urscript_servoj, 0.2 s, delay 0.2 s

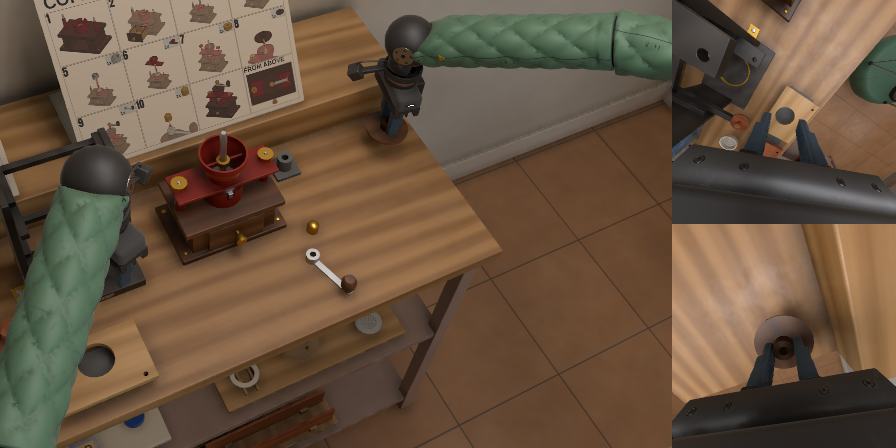R joints 112 14 -127 76 -59 66 142, 912 -8 847, 0 0 -100, 100 -5 0, 27. L joints 113 79 -101 108 97 -99 -33, 657 563 982, 0 0 -100, -88 -47 0, 36. Torso joints 513. Camera -17 624 2065, 49 -30 -82, -36 -93 12
servoj([1.9578, 0.2404, -2.2251, 1.3332, -1.0352, 1.1567, 2.4750]) # right
rq_move(194) # right
servoj([1.9736, 1.3820, -1.7636, 1.8883, 1.6955, -1.7325, -0.5765]) # left
rq_move(172) # left
set_torso([0.513])

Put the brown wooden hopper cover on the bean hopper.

servoj([2.0028, 0.1543, -2.1723, 1.3043, -0.9891, 1.2236, 2.5306]) # right
rq_move(213) # right
servoj([1.9735, 1.3811, -1.7636, 1.8882, 1.6955, -1.7326, -0.5757]) # left
